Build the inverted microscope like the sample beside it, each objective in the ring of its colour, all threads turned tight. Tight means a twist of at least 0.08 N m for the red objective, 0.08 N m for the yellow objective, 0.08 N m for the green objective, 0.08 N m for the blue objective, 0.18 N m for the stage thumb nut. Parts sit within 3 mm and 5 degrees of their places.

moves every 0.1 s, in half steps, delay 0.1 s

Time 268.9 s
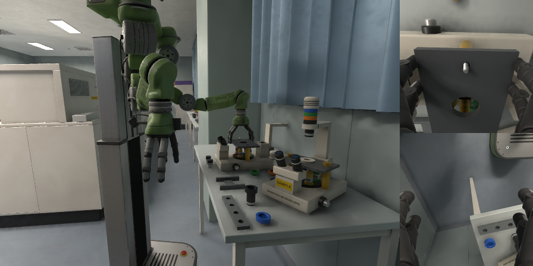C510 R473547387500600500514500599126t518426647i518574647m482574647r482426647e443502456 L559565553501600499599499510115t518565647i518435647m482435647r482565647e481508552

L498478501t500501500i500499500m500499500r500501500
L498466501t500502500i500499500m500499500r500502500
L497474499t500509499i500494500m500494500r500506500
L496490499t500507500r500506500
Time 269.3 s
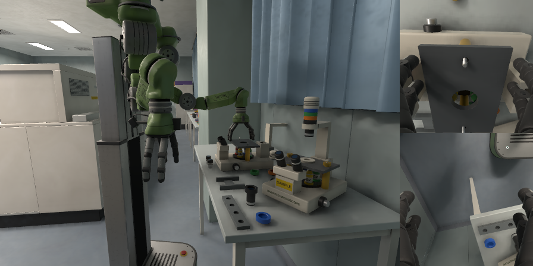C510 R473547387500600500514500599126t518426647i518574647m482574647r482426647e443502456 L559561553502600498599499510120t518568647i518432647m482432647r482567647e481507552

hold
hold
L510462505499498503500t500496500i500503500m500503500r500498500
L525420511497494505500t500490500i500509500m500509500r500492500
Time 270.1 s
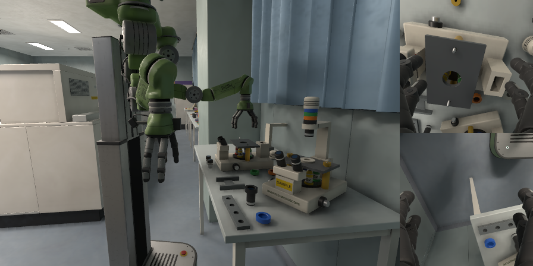C510 R473548387500600500514500599126t518426647i518574647m482574647r482426647e443502456 L566542558498600496596503529108t518562647i518438647m482438647r482562647e492496554

L457542594504398507500t500495500i500511500m500511500r500489500
L448568578506394504500t500494500i500511500m500511500r500488500
L447588562508392504500t500493500i500511500m500512500r500489500
L450598546508392504500t500492500i500511500m500512500r500488500
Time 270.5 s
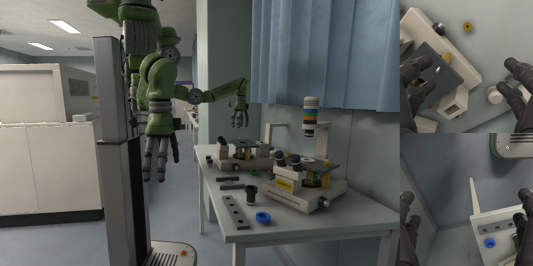C510 R473547387500600500514500599126t518426647i518574647m482574647r482426647e443502456 L560548576496600496552506586087t518555647i518451647m482451647r482549647e489502560

Re500498500 L456608531507394502500t500492500i500512500m500512500r500488500e455564498
L462614519506398500500t500491500i500512500m500512500r500488500
L475614495506410498500t500491500i500512500m500512500r500488500
L489606478504426494500t500491500i500512500m500512500r500488500
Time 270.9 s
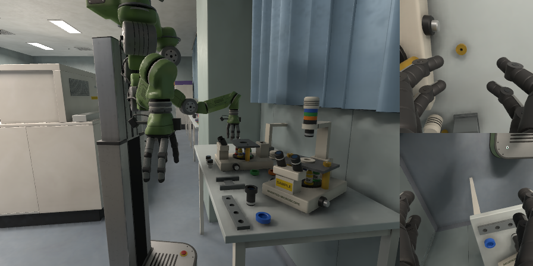C510 R473548387500600500514500599126t518426647i518574647m482574647r482426647e443502456 L550570584497600497478502597063t518545647i518465647m482466647r482535647e480516560

L496582476504452494500t500489500i500512500m500511500r500487500
L499554485503472495500t500488500i500506500m500506500r500494500
L502524493501488497500t500487500i500505500m500504500r500495500
L499508496t500493499i500503499r500498499
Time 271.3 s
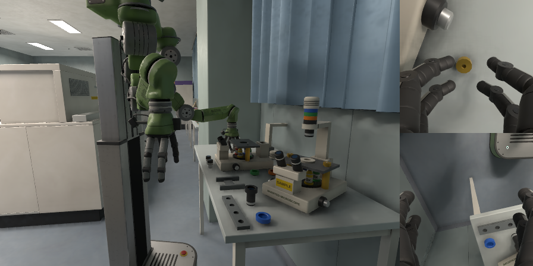C510 R473547387500600500514500599126t518426647i518574647m482574647r482426647e443502456 L549588580500600500442500582037t518531647i518478647m482478647r482522647e476523557

Lt500489496i500518493m500518493r500481493
L498498501t500497500i500501500m500501500r500499500
Lt500492498i500510497m500511496r500490497
Lt500481492i500522488m500523488r500477488
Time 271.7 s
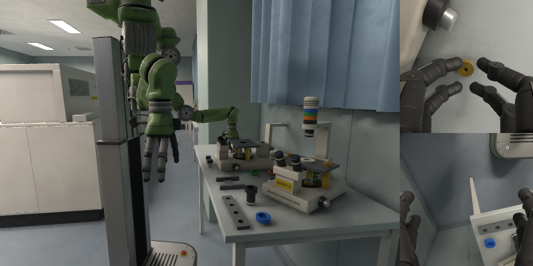C510 R473547387500600500514500599126t518426647i518574647m482574647r482426647e443502456 L550589580500600500441500581015t518519645i518489644m482489644r482511644e476523557

L500504500t500498501i500501502m500501502r500499502
L503516501t500502504i500495505m500495505r500504505
L503526501t500503504i500494506m500496504r500503504
L502528499t500498501i500501502m500502501r500498501
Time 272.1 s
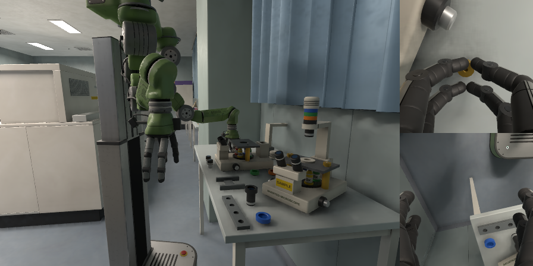C510 R473547387500600500514500599126t518426647i518574647m482574647r482426647e443502456 L550591580500600500441500581005t518514646i518492645m482491645r482509645e476524558

L499520498t500495500i500504500m500504500r500495500
L497508499t500495500i500505500m500504500
L498500501t500495500m500504500r500496500
Lt500495500
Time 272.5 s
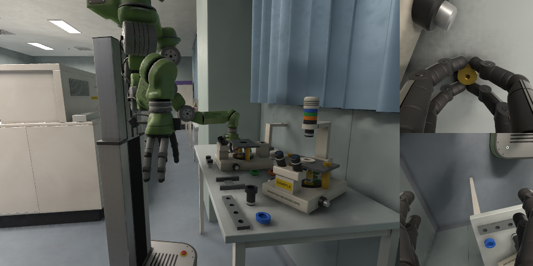C510 R473547387500600500514500599126t518426647i518574647m482574647r482426647e443502456 L550595580500600500441500581002t518511647i518493647m482492646r482507647e477524558

Lt500499499i500502499m500502499
Lt500493497i500511496m500510496r500489496
Lt500491496i500514494m500513494r500486494
L498486501500496500500
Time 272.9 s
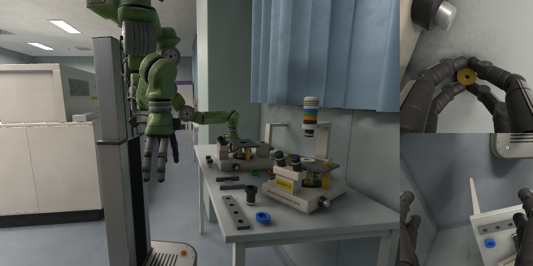C510 R473547387500600500514500599126t518426647i518574647m482574647r482426647e443502456 L550595580500600500441500581000t518508646i518495647m482493647r482506647e477524558

L500462500500492500500t500490496i500514493m500515493r500485493
L507430496500472500500t500489495i500517491m500517492r500483491
L515404489498442501500t500487493i500519489m500520489r500480489
L522390478498416501500t500487493i500519489m500520489r500480489
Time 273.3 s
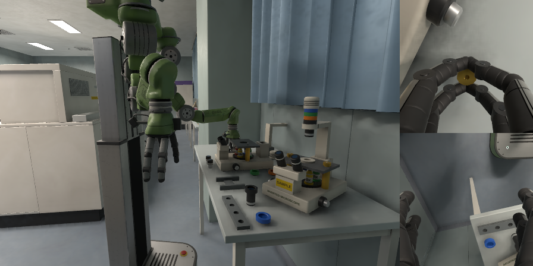C510 R473547387500600500514500599126t518426647i518574647m482574647r482426647e443502456 L551590580500600500437500578000t518505646i518498646m482496646r482503646e477523558

L525390468498400501500t500486492i500521487m500522487r500478487
L525398460498392501500t500485492i500522487m500523487r500477486
L522404451499390503500
L514412439499394503500e527470487
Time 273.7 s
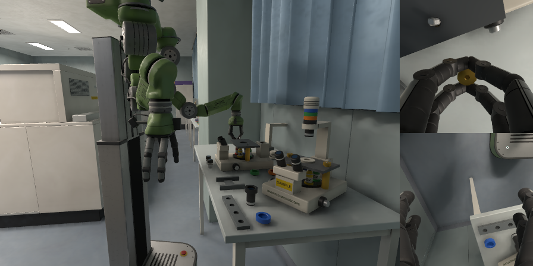C510 R473547387500600500514500599126t518426647i518574647m482574647r482426647e443502456 L556566573501600499401501517000t519506646i518499645m482496646r482503646e482519557

Re500504500 L505418427501402502500
L499444433501424502500
L495488453500452500500
L495514478500476500500
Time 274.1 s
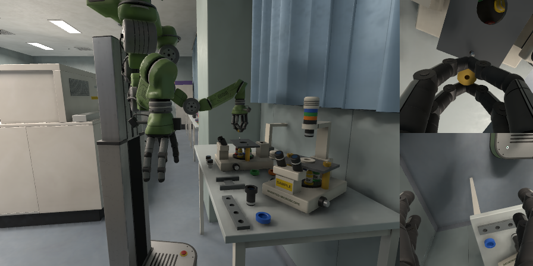C510 R473547387500600500514500599126t518426647i518574647m482574647r482426647e443502456 L558551561501600500411501455000t519505646i518499645m482496646r482503646e486514554

Lt500487493i500519489m500520489r500480489
L498504501498500501500t500489495i500516492m500516492r500484491
L499500503
hold
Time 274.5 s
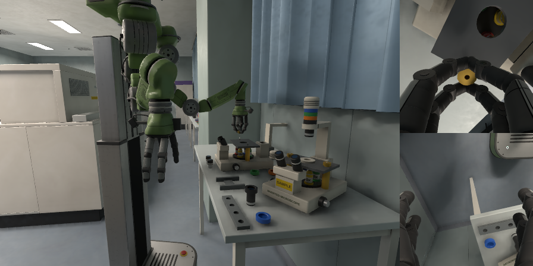C510 R473548387500600500514500599126t518426647i518574647m482574647r482426647e443502456 L558552557500600500419500441000t519506646i518499645m482496646r482503646e485516553

L498504501
L498514501
L501520502
L501524502m500517491
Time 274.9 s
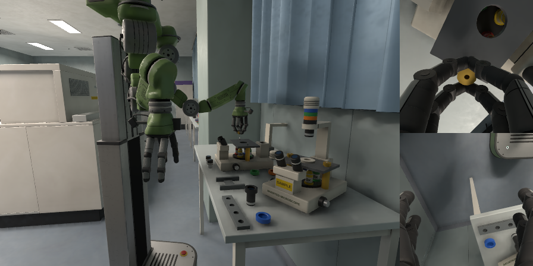C510 R473547387500600500514500599126t518426647i518574647m482574647r482426647e443502456 L558553557500600500419500442000t519506646i518498646m482496646r482503646e485516553

L499522503500498500500
L496516501
L496512501
L497510499
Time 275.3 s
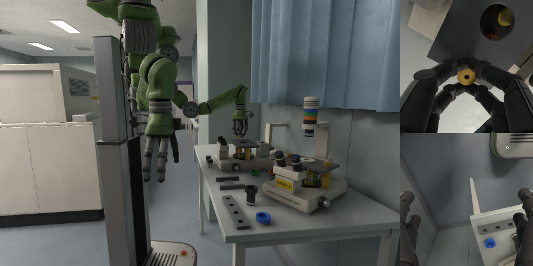C510 R473547387500600500514500599126t518426647i518574647m482574647r482426647e443502456 L558558557500600500419500441000t519506646i518498646m482496646r482503646e485519553

L497512499
L498512501
L496510501
hold
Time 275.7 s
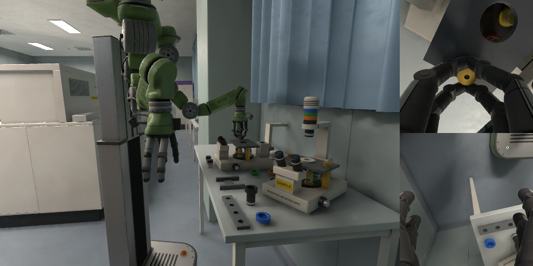C510 R473547387500600500514500599126t518426647i518574647m482574647r482426647e443502456 L558561557500600500419500441000t519506646i518498646m482496646r482503646e484520553

Lt499487494i500518490m500519490r500481490
Lt499485492i500521488m500521488r500479488
Lt500484491i500523486m500524486r500477486
L496502501500526500500t500484491i500522486r500477487
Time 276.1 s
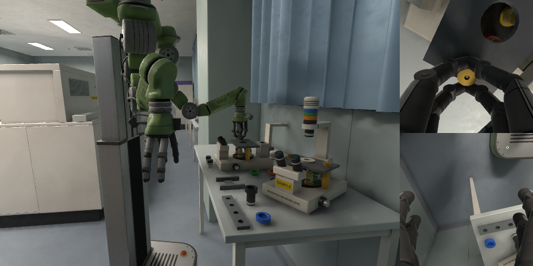C510 R473548387500600500514500599126t518426647i518574647m482574647r482426647e443502456 L558561557500600500419500441000t519506646i518499646m482496646r482503646e484520553

L496502501500572500500
L496502501500604500500i500521486
L497502503500616500500
L496502501500620500500
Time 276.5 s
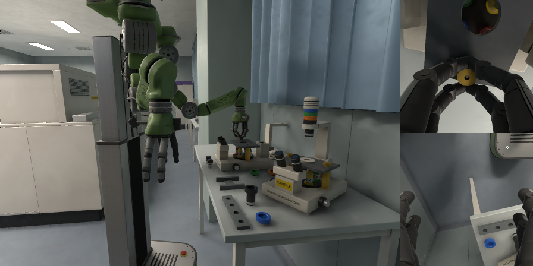C510 R473548387500600500514500599126t518426647i518574647m482574647r482426647e443502456 L558561557500600500402500480000t519506646i518498646m482496646r482503646e484519553

L497502503500620500500
L497502503500618500500i500522487r500476486
L499500503500618500500
L498500501502618499500
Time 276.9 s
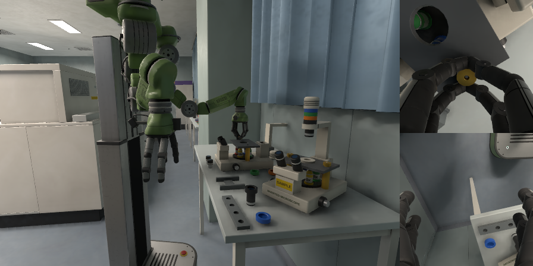C510 R473548387500600500514500599126t518426647i518574647m482574647r482426647e443502456 L558561557500600499421500561000t519506646i518497646m482496646r482503646e483517553

L498500501502618499500
L498502501500620500500
L498500501500618500500
L498500501500618500500
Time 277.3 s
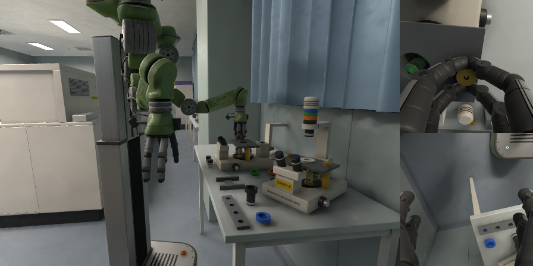C510 R473548387500600500514500599126t518426647i518574647m482574647r482426647e443502456 L558561557500600500496500600000t519506646i518496646m482496646r482504647e483514553

L498500501500618500500
L498500501499618498500
L498500501499618498500
L498500501500618500500
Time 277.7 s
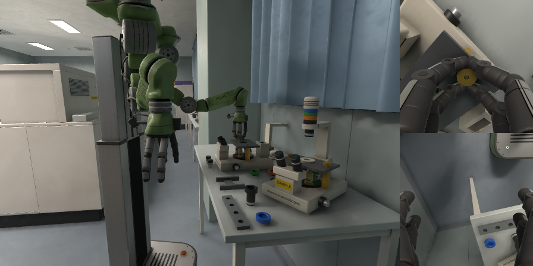C510 R473547387500600500514500599126t518426647i518574647m482574647r482426647e443502456 L558561557500600500573500569000t519506646i518496646m482497646r482504647e482511553

L498500501500618500500
L498500501500618500500
L498500501499618498500
L498500501499618498500
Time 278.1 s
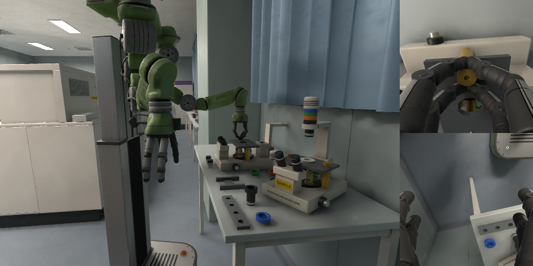C510 R473547387500600500514500599126t518426647i518574647m482574647r482426647e443502456 L558561557500600500600500501000t519506646i518496646m482497646r482504647e482508553

L496500501500618500500i500525486r500475485
L498500501502618499500
L498500501499618498500i500524486
L496500501500620500500i500525486m500522487
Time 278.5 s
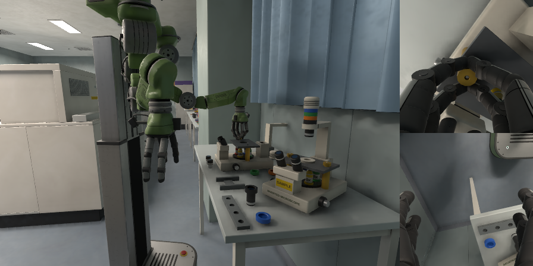C510 R473547387500600500514500599126t518426647i518574647m482574647r482426647e443502456 L558561557500600500558500418000t519506646i518496646m482497646r482505647e481505553

L498500501500620500500
L498500501500592500500i500524486
L496500501500546500500i500525485
hold
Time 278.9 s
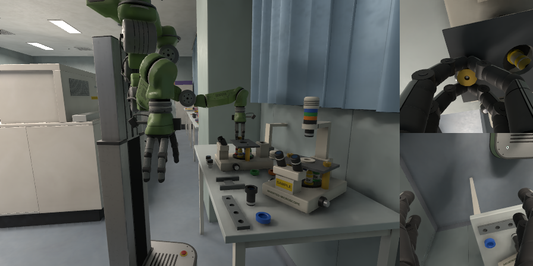C510 R473547387500600500514500599126t518426647i518574647m482574647r482426647e443502456 L558561557500600500487500401000t519506646i518496646m482497646r482506647e481502553

Re500502500 Le498486501
hold
Li500525486
hold
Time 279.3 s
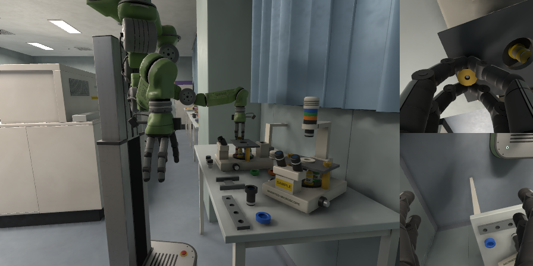C510 R473547387500600500514500599126t518426647i518574647m482574647r482426647e443502456 L558561557500600500476500403000t519506646i518496646m482497646r482506648e481500553

L497494499t500485493i500522488m500520489r500476486
L497484499t500494496i500510494m500508494r500488492
L498480501500474500500t499504500i500495499m500494500r500502498
L498486501500426500500t499508500i500490500m500489501r500508499
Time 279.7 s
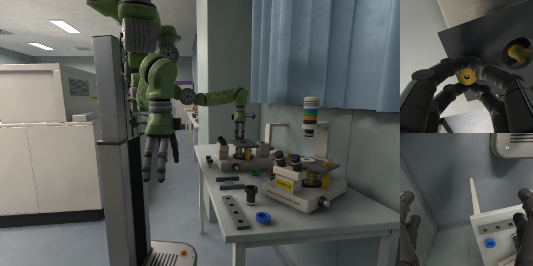C510 R473547387500600500514500599126t518426647i518574647m482574647r482426647e443502456 L558560557500600500476500403000t519506646i518496647m482496646r482507648e481500553

L498494501500392500500r500507500
L498498501500382500500m500494501
L500500500500380500500
L500500500500380500500
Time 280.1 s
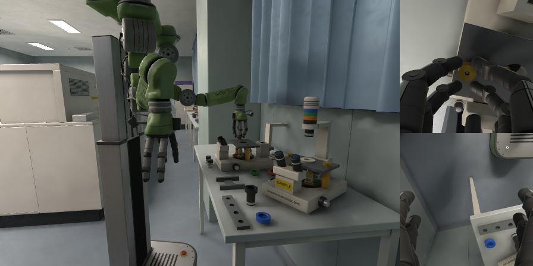C510 R473547387500600500514500599126t518426647i518574647m482574647r482426647e443502456 L558559557500600500541500409011t518514646i518487646m482486647r482513647e481502553

L498498501500380500500
L496498501500380500500
L498498501500378500500
L498498501500380500500
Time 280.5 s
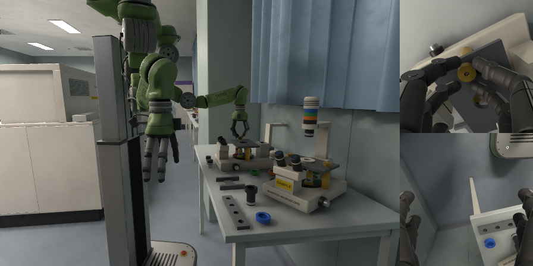C510 R473547387500600500514500599126t518426647i518574647m482574647r482426647e443502456 L558559557500600500596500473012t518514646i518486647m482486647r482514647e481506553

L498500501500380500500
L498500501500380500500
L498500501500380500500
L498498501500380500500
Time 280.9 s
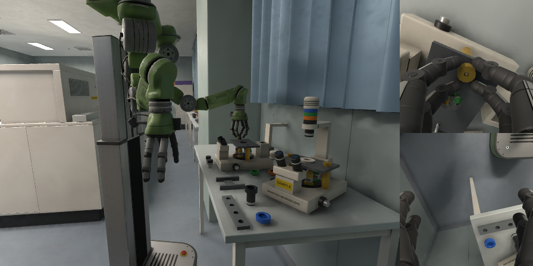C510 R473547387500600500514500599126t518426647i518574647m482574647r482426647e443502456 L558559557500600500588500548012t518514646i518486647m482486647r482514647e482510553

L498498501500380500500
L498498501500380500500
L498500501498380501500
L498500501498380501500
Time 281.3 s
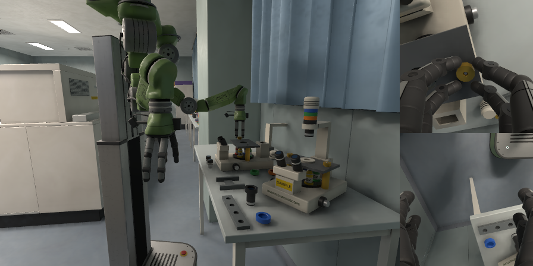C510 R473547387500600500514500599126t518426647i518574647m482574647r482426647e443502456 L558559557500600500509500600012t518514646i518486647m482486647r482514647e482513553

L498498501500380500500
L498498501500380500500
L500498500500380500500
L498500501500380500500
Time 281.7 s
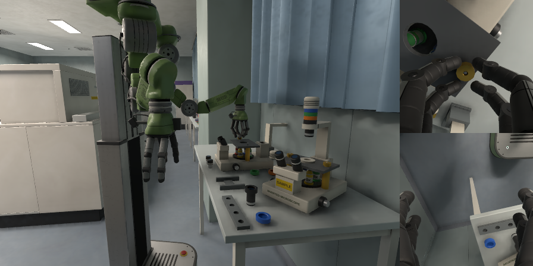C510 R473547387500600500514500599126t518426647i518574647m482574647r482426647e443502456 L558559557500600500429500571012t518514646i518486647m482486647r482514647e483516553

L498498501500380500500
L498498501498380501500
L498500501498380501500
L498500501500378500500
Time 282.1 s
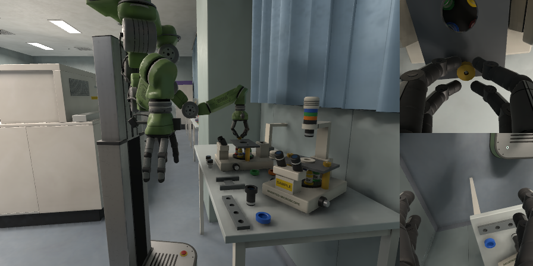C510 R473547387500600500514500599126t518426647i518574647m482574647r482426647e443502456 L558559557500600500400500491012t518514646i518486647m482486647r482514647e484519553

L498498501500404500500
L498498501500452500500
hold
hold
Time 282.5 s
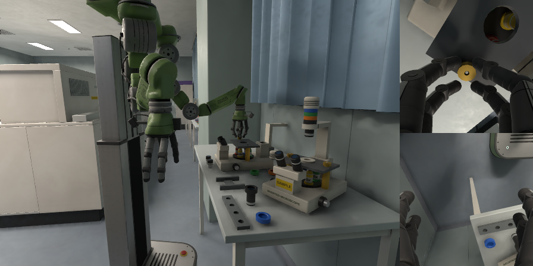C510 R473547387500600500514500599126t518426647i518574647m482574647r482426647e443502456 L558559557500600500426500433012t518514646i518486647m482486647r482514647e485521553

L498504501t500498500i500503500m500503500r500497500
L498510501t500495500i500505500m500505500r500495500
L498510501m500505500r500495500
L498508501500502500500t500495500i500505500m500505500r500495500
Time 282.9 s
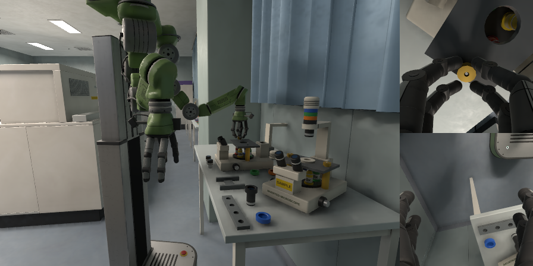C510 R473547387500600500514500599126t518426647i518574647m482574647r482426647e443502456 L558559557500600500426500432010t518513646i518487647m482487647r482513647e485521553

L498506501500512500500t500495500i500505500m500505500r500495500
L498504501499528498500t500495500i500505500m500505500r500495500
L496502501499564498500t500497499i500504498m500504498r500496498
L497500503502596499500t500493497i500511495m500511495r500489495
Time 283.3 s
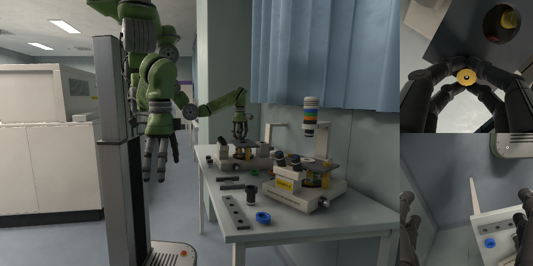C510 R473547387500600500514500599126t518426647i518574647m482574647r482426647e443502456 L558561557500600499420500440000t518507647i518493647m482493647r482507647e484522553

L499500503502614499500t500491495i500515493m500515493r500485493
L499498503500618500500t500490495i500517492m500516492r500483492
L498498501500618500500t500488494i500519491m500518491r500481491
L498498501500618500500t500487493i500521489m500520489r500479489
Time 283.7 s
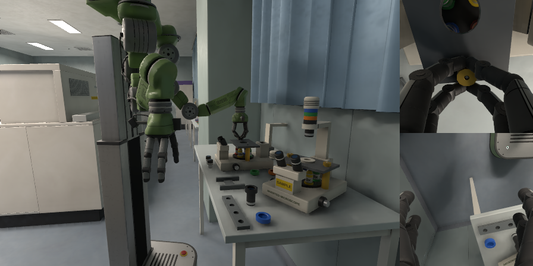C510 R473548387500600500514500599126t518426647i518574647m482574647r482426647e443502456 L558562557500600500400500501000t518505646i518494646m482495646r482506647e484520553

L498498501500618500500t500486493i500523488m500522488r500477488
L499498503500618500500t500484492i500525486m500524487r500475486
L499498503500620500500m500524486
L498498501500620500500
